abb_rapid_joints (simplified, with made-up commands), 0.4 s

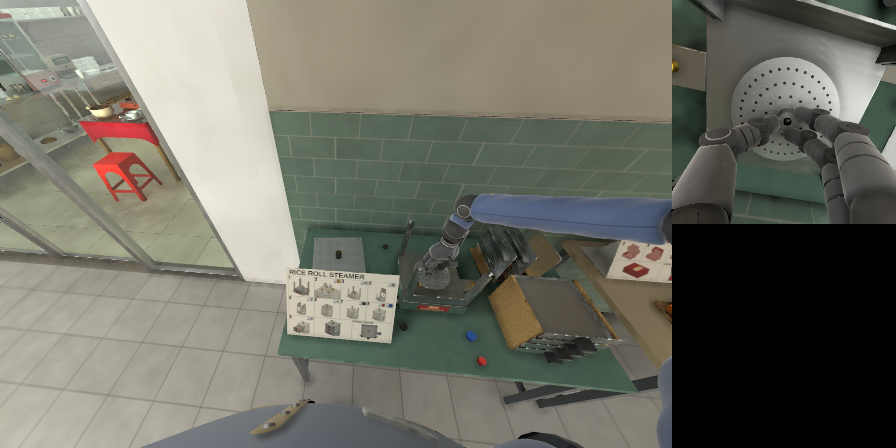R joints 83 49 -114 94 -61 -7 35, 729 -375 126, 0 1 -100, -17 99 1, 9, tips 0 -16 175, 15 20 178, -15 9 176. Torso joints 901. Base. Camera 139 0 978, 70 7 -71, 10 -100 -1
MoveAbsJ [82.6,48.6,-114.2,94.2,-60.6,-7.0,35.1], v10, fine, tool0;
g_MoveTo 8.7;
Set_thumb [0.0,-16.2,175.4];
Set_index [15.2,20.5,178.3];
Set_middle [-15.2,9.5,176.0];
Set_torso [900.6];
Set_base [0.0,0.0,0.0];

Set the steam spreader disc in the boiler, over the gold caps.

MoveAbsJ [81.8,48.3,-114.2,93.5,-60.0,-7.3,34.7], v30, fine, tool0;
g_MoveTo 0.0;
Set_thumb [0.0,10.1,161.7];
Set_index [15.2,-11.5,162.3];
Set_middle [-15.2,0.5,173.0];
